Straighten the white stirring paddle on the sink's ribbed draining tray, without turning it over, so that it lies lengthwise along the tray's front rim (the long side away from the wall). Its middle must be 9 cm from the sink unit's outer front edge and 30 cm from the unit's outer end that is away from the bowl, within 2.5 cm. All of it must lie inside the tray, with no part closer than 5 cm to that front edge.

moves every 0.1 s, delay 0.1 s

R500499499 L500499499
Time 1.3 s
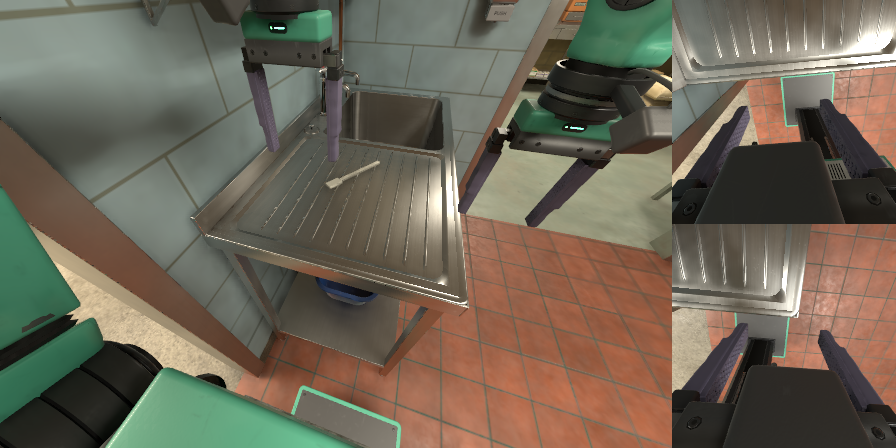C547 R558558305500600500596500471080e590512242 L488541321500600500596500471080e430503279

L501507504502501499500e497506506
L503520512504503498500e492513512
L505531522506505496500
L506538529508507495500
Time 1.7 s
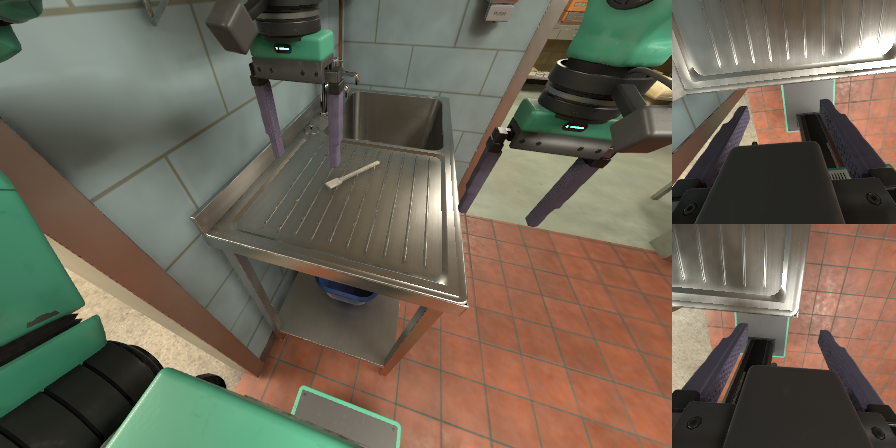C547 R558558306500600500596500471080e590512243 L489547325502600503595499468080e428506281

L508540533509507495500
L509538535510507494500
L510536538510507494500e498514512
L510535540510507494500e501513512
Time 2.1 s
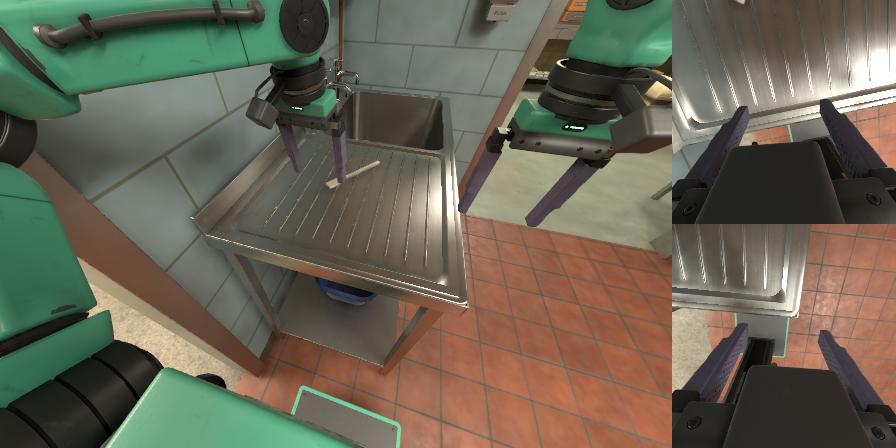C547 R558558305500600500596500471080e590512242 L492564339510598515591497458080e425513287

L510533541510507495500
L510531543510507495500
L511529544511507494500
L511527545511507494500e510516515
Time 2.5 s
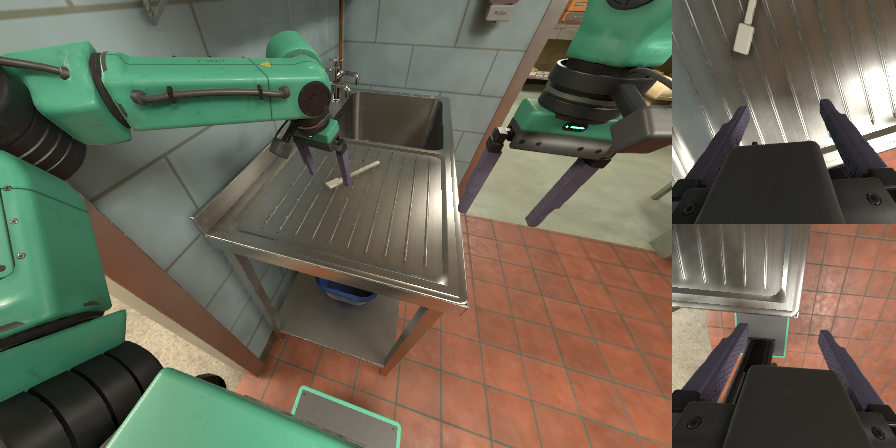C547 R558558305500600500596500471080e590512242 L497578357520595526586497448080e427519293

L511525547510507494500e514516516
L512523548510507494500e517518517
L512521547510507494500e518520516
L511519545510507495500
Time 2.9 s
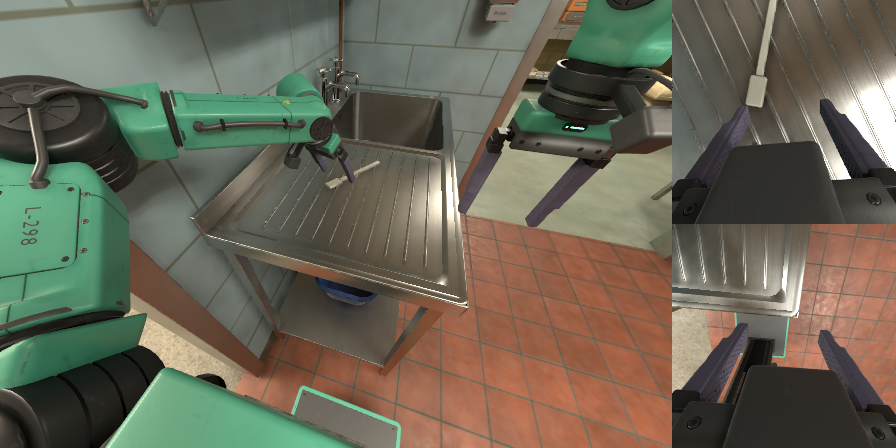C547 R558558305500600500596500471080e590512242 L502590377530588536579497439080e432526300

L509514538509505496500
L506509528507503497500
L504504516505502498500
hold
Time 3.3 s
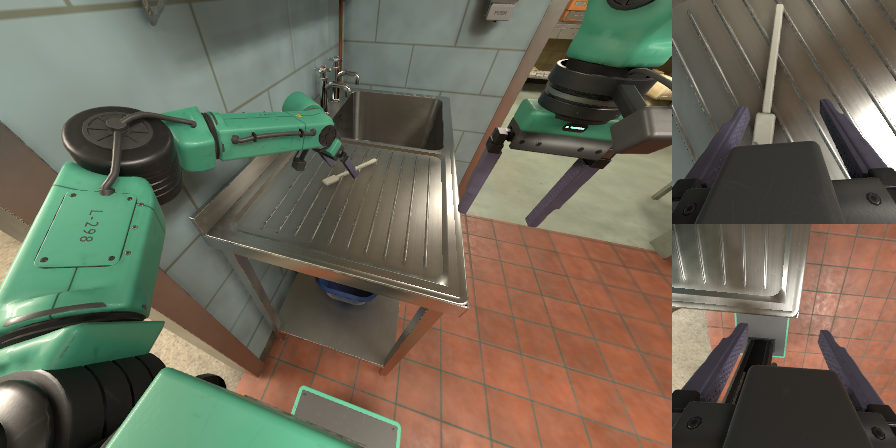C547 R558558305500600500596500471080e590512242 L505596392537583542574500433080e440535305

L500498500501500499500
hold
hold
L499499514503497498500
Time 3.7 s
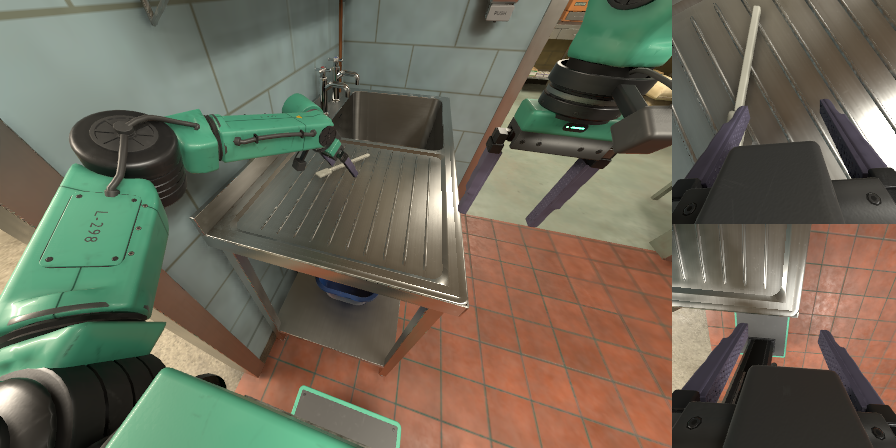C547 R558558305500600500596500471080e590512242 L505596393539582543574500433080e440536305

L499499530506494495500
R500500499 L499500541509491493500
L499503543509491493500
L499510530507493495500
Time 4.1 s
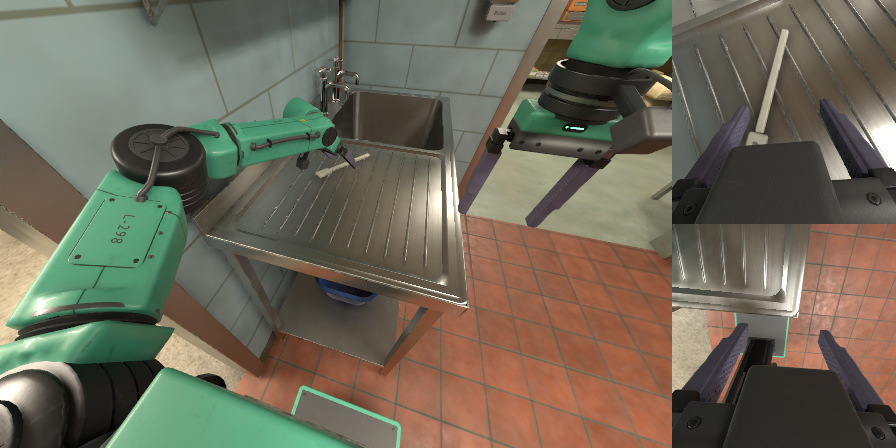C547 R558558305500600500596500471080e590512242 L505596406540575553580500440080e445540307

L499516515504496497500
L499515505
L498513500e509507501
L499509499
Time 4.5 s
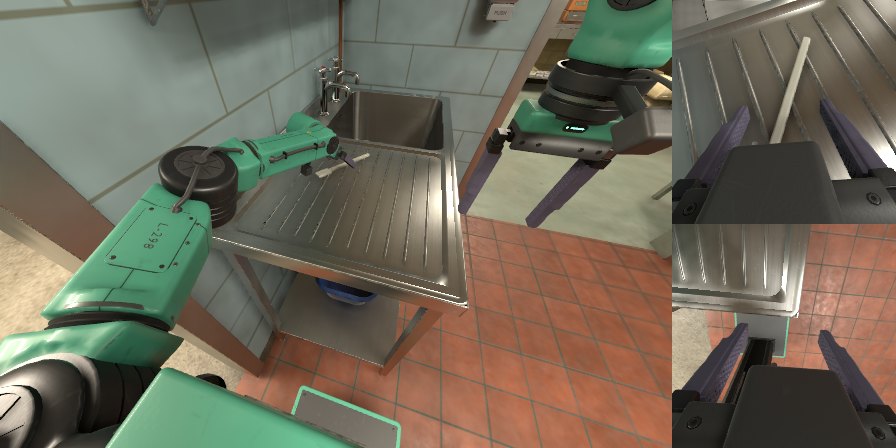C547 R558558305500600500596500471080e590512242 L505603413540571558583499444080e453548309

L500506498
hold
L499500498
hold
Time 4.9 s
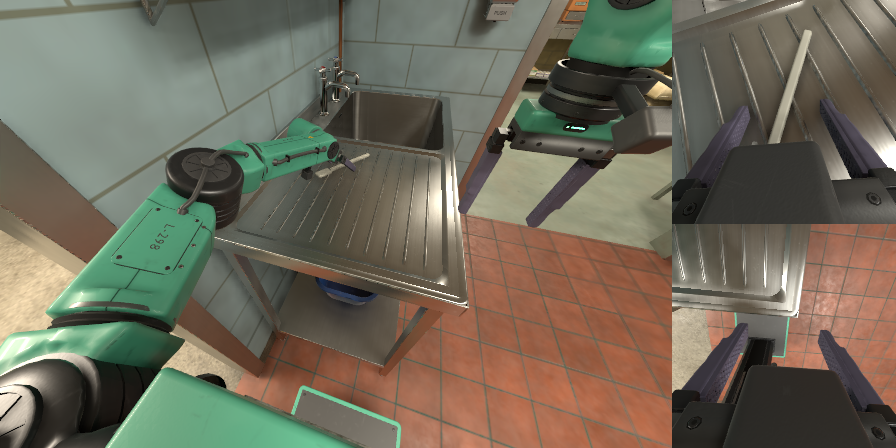C547 R558558305500600500596500471080e590512242 L505605413540571558583500444080e454549309

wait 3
L499499498500500500460
L499499498500500500460
L500499498500500500460
L500499497500500500460
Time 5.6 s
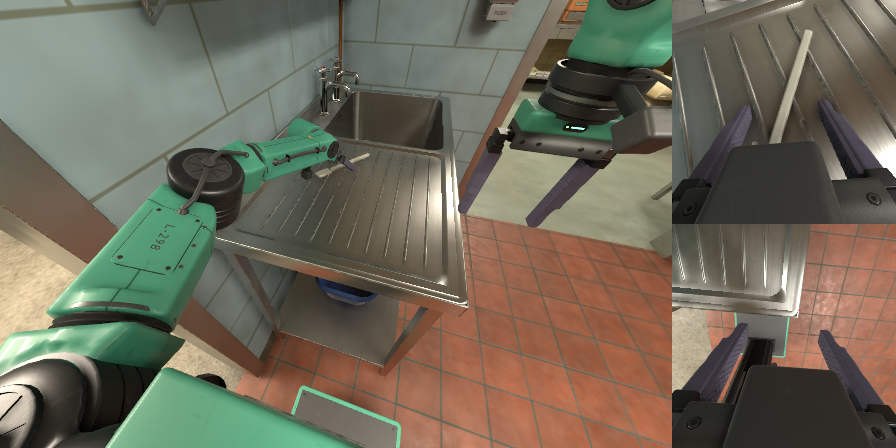C547 R558558305500600500596500471080e590512242 L505605413540571558583500444059e454549309

L500499497500500500460
hold
hold
hold
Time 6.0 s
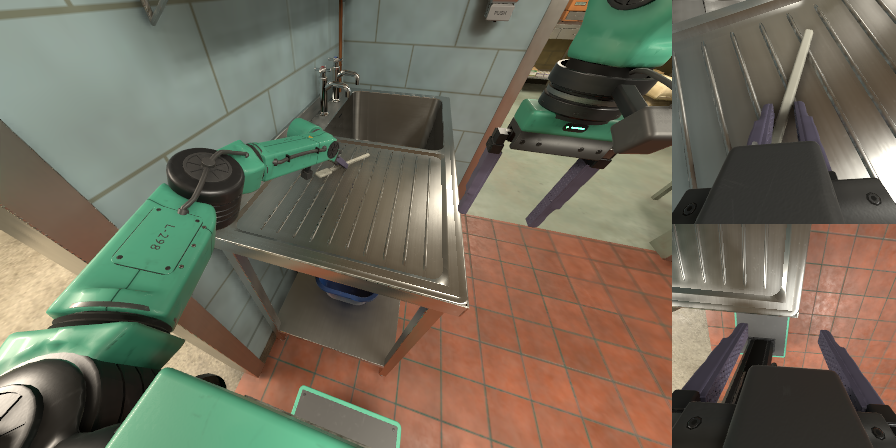C547 R558558305500600500596500471080e590512242 L505605413540571558583500444011e454549309

L500496498
L500491499
L501484498
L503479495
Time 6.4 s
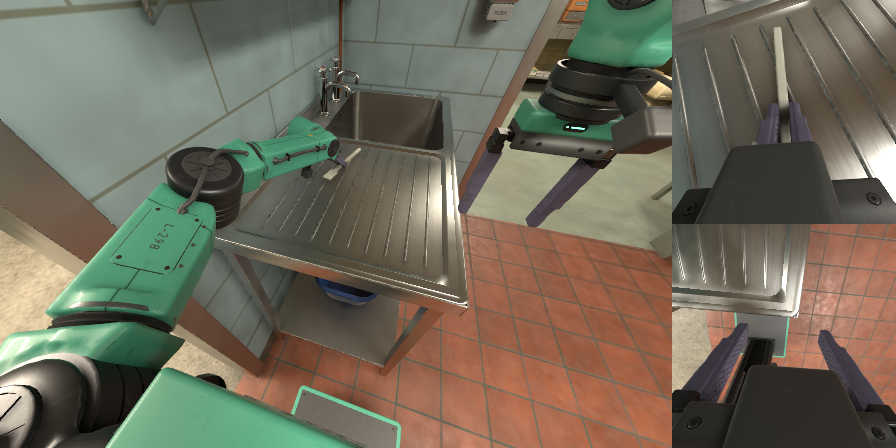C547 R558558305500600500596500471080e590512242 L505604413540571558583500444011e454548309

L506478493
L508483491
L508489491
hold
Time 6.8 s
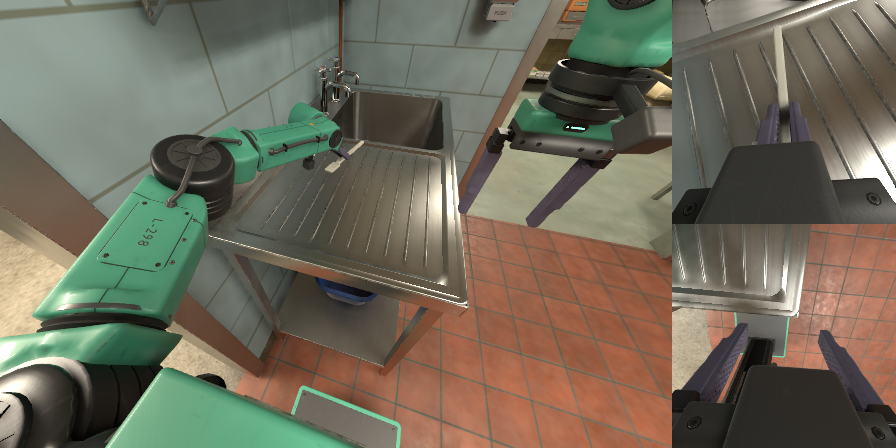C547 R558558305500600500596500471080e590512242 L507596411540571558583500444011e452544308

L501498497
hold
hold
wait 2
L499498496
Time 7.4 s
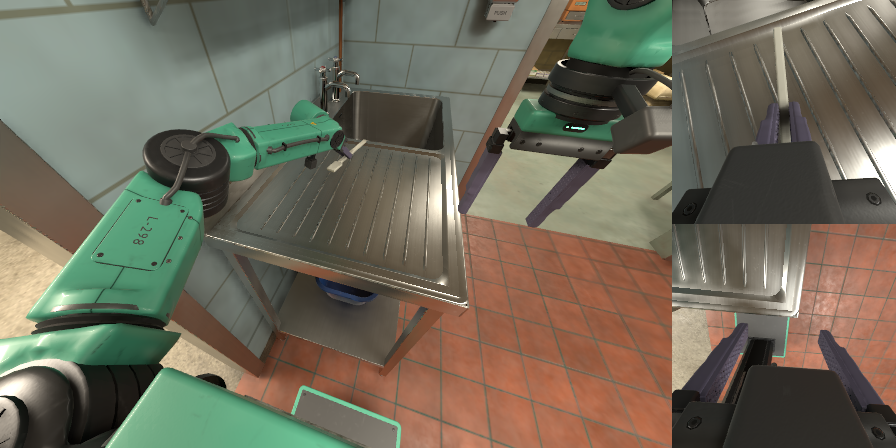C547 R558558305500600500596500471080e590512242 L508595410540571558583500444011e452542308

hold
L499498497
hold
hold
L512497489501498500500
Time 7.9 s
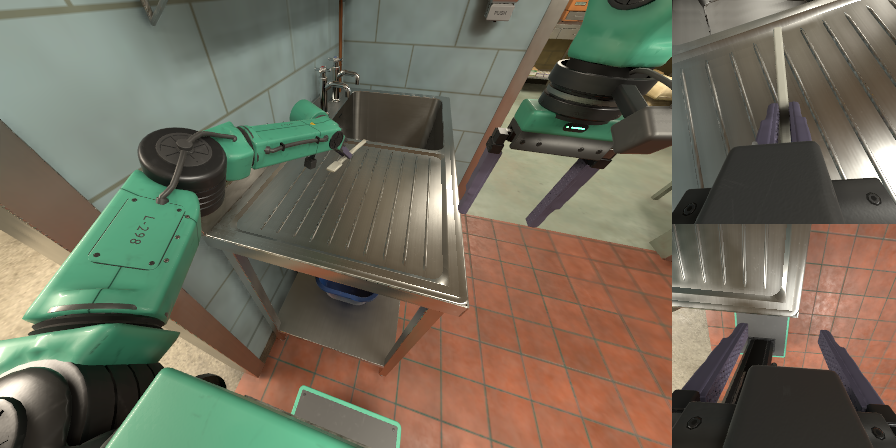C547 R558558305500600500596500471080e590512242 L508594410540571558583500444011e451542308

L525496478500496500500e499490498
L536495469500494500500e501493499
L541495465500493500500
L543496464500493500500
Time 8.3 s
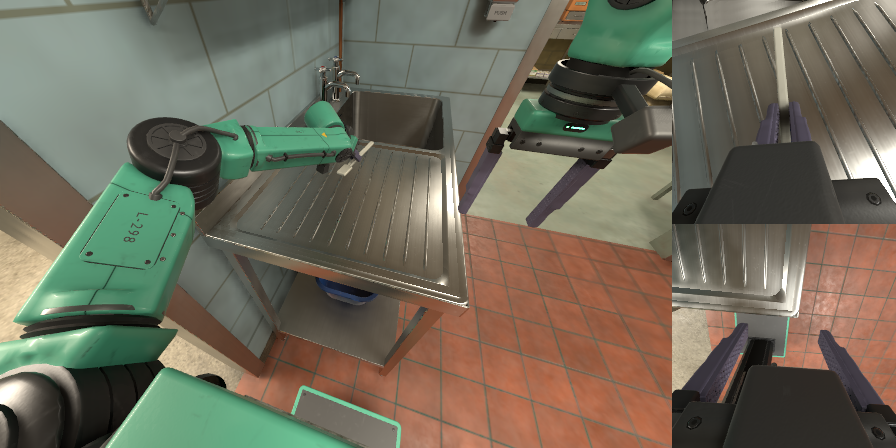C547 R558558305500600500596500471080e590512242 L517593403536571561586500449011e450538307

L542498465500493500500
L543499466500493499500
L543499465500493499500e531497496
L542501465500493500500e535497493
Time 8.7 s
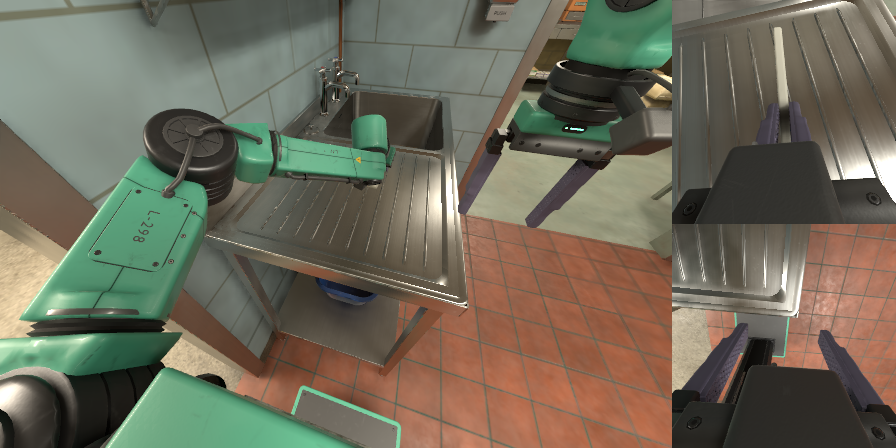C547 R558558305500600500596500471080e590512242 L536593388529571564591500458011e458536307

L541503465500493500500e537501492
L539507467500494500500e538506491
L534511471500494500500e536509489
L525516479
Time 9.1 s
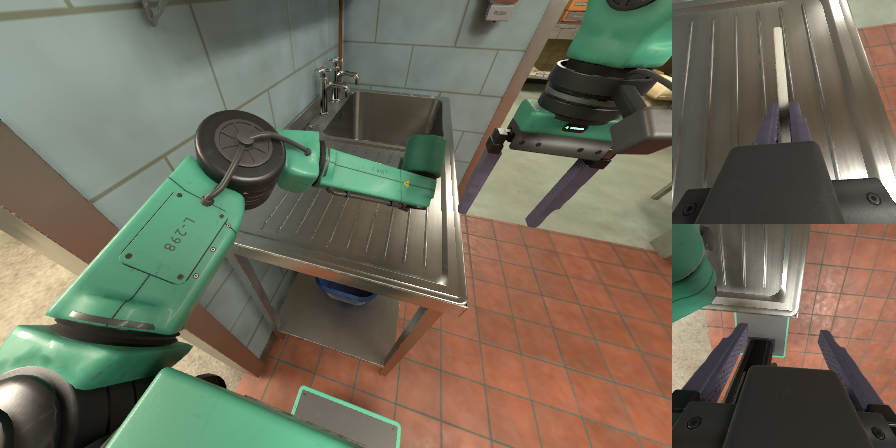C547 R558558305500600500596500471080e590512242 L554594374523571567595501467011e473536304

L515518486
L506517493
L501513497
L499509498
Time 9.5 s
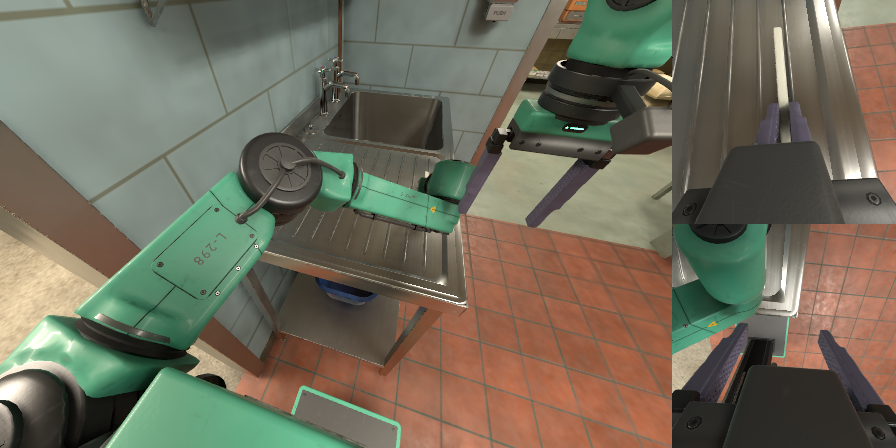C547 R558558305500600500596500471080e590512242 L562602367520571568596501471011e481541301

L499506498
L499503499
hold
hold
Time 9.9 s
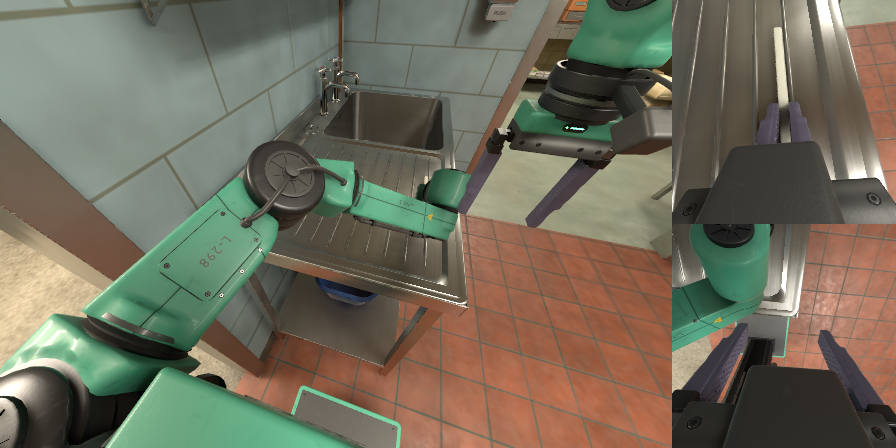C547 R558558305500600500596500471080e590512242 L562605367521571568596500470011e482542301

hold
L499500499500499500529
hold
hold
hold
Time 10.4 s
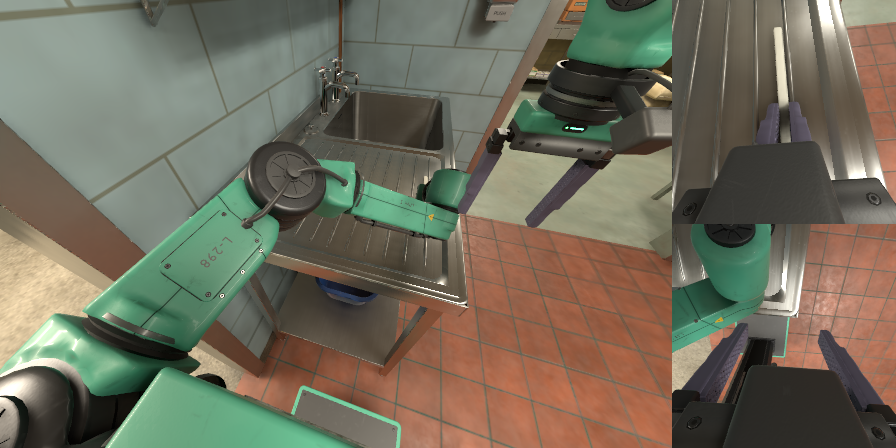C547 R558558305500600500596500471080e590512242 L562605367520571568596500471019e482543301

hold
hold
L498496501499500500500
L499489502498500501500
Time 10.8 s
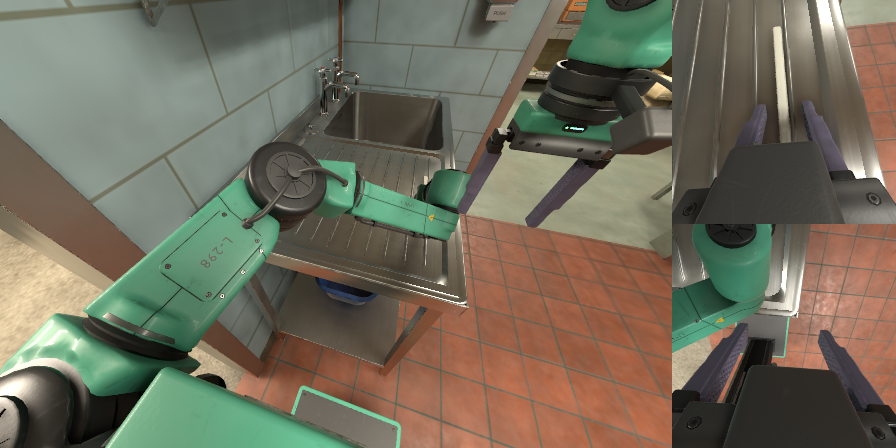C547 R558558305500600500596500471080e590512242 L562605367520571568596500471039e482543301

L497480504495500501500
L492473505493500502500
L482469507490500503520
L471466507487499504500
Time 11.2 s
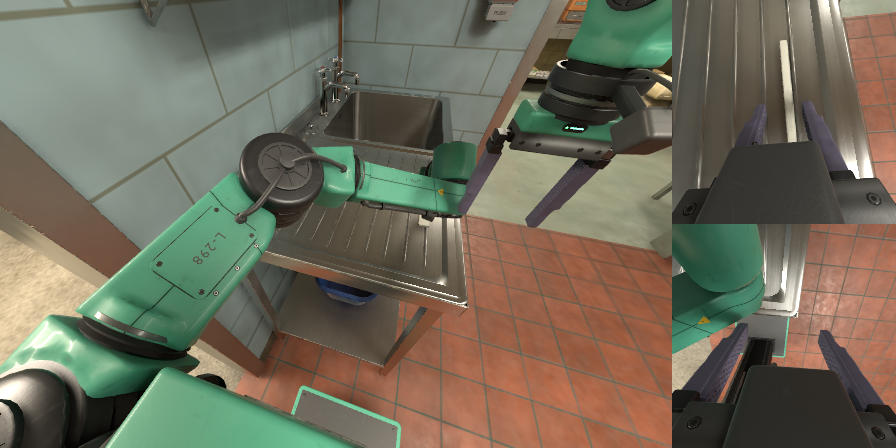C547 R558558305500600500596500471080e590512242 L560596369518577562596500471040e482540301

L462468506488499504538e484482502
L458472504491500503500
L460478503495500501508
L468485502
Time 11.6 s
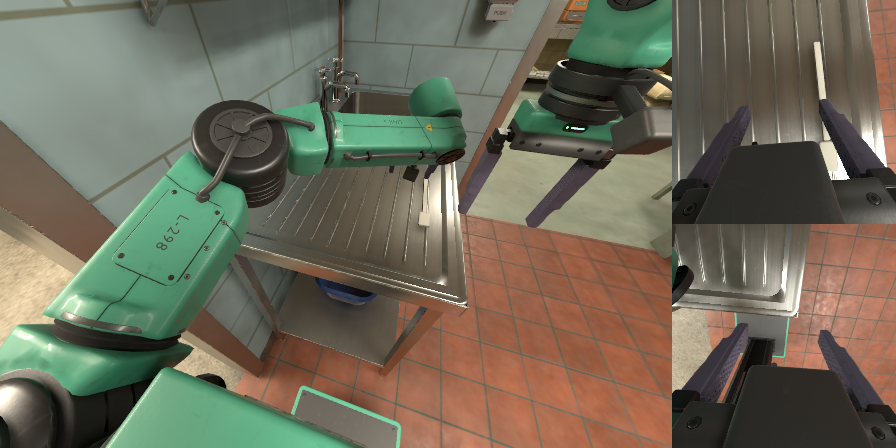C547 R558558305500600500596500471080e590512242 L545584372515586549596500471080e474532302

L480491501
hold
L498499499
L500500498500500501500
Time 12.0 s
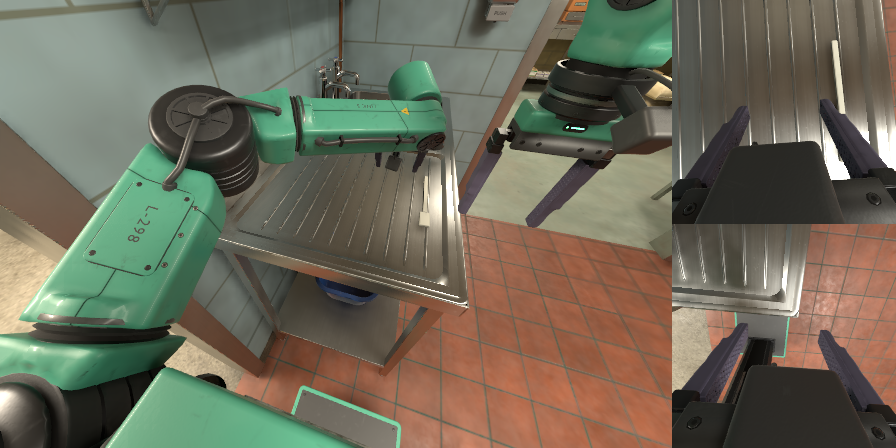C547 R558558305500600500596500471080e590512242 L538581373515586548596500472080e466529304

hold
hold
hold
L498499500
L498500501
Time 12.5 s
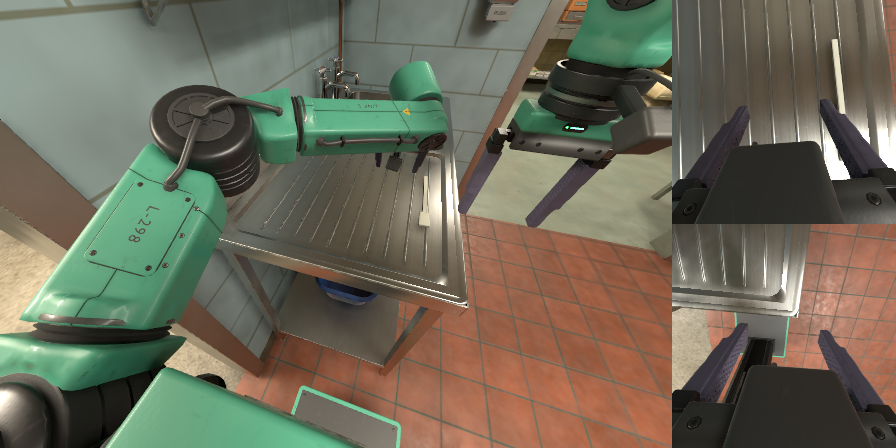C547 R558558305500600500596500471080e590512242 L538581373514586548596500472080e466529304

hold
hold
hold
hold
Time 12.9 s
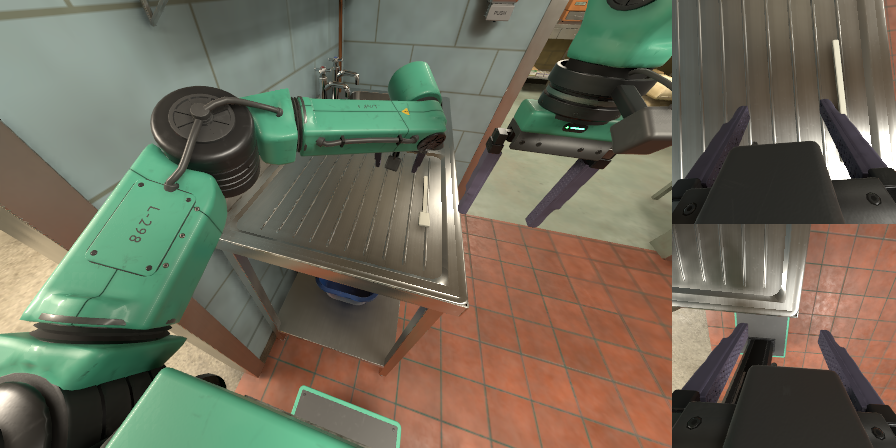C547 R558558305500600500596500471080e590512242 L538581373514586548596500472080e466530304

hold
hold
hold
hold
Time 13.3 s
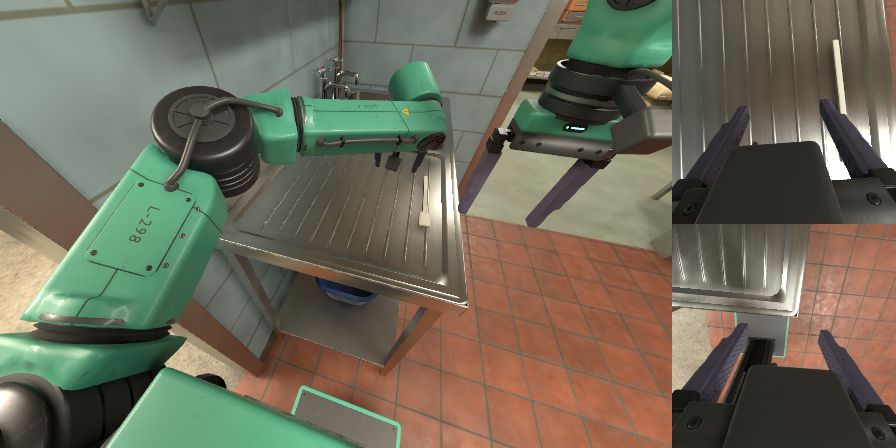C547 R558558305500600500596500471080e590512242 L538581373514586548596500472080e466530304

hold
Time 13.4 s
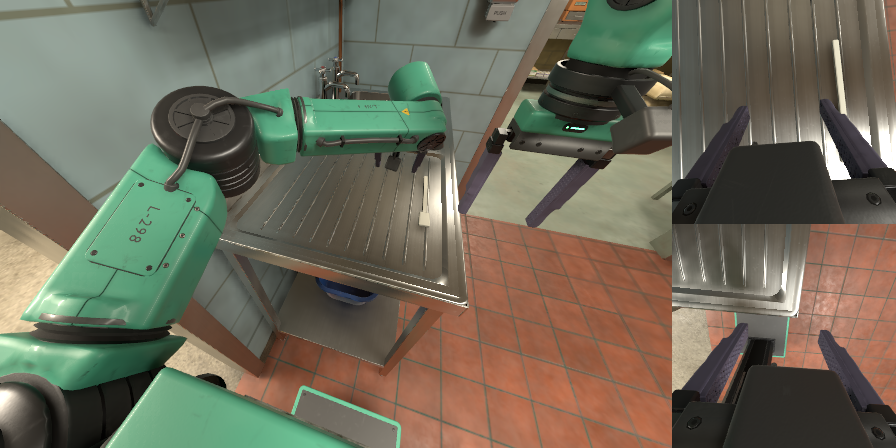C547 R558558305500600500596500471080e590512242 L538581373514586548596500472080e466530304

hold
hold
hold
hold
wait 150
done
